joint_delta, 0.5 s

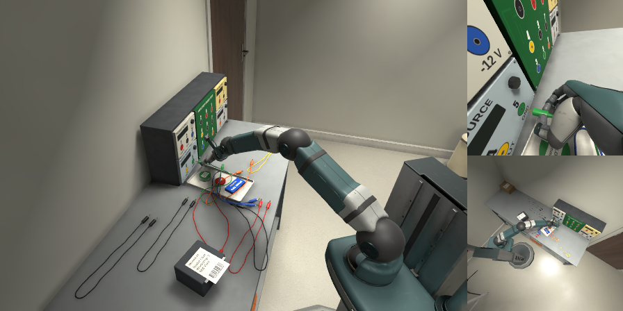R joints 64 60 64 16 81, 436 -692 43, 73 -14 -67, -50 -78 -38, 2, tips 18 34 106, 19 57 109, 7 45 63. Torso joints 620. Base. Camera 545 382 857, -19 -79 -58, -97 23 0

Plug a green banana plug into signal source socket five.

R494528442539497498t500505498i501495497m500500500 B500500500
